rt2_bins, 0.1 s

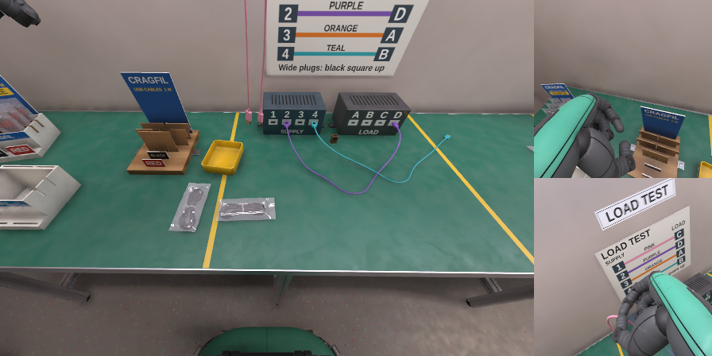R 582 11 436, 56 61 -56, 74 -67 0, 0, tips 18 38 107, 19 50 109, 6 45 63, -10 43 55, -22 42 51. L 547 335 321, 26 -34 -90, -78 -63 1, 5, tips 17 -32 107, 18 -61 108, 6 -44 74, -10 -40 66, -22 -39 59. Base. Head 0 35. Camera 192 0 389, 65 0 -76, 0 -100 0

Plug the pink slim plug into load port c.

0 128 128 128 127 128 130 255 128 128 128 128 128 128 128 128 128 128 128 128 128 128 128 128 128 128 128 128 128 242 128 128 128 128 128 128 128 128 128 128 128 128 128 128 128 128 128 128 128 128
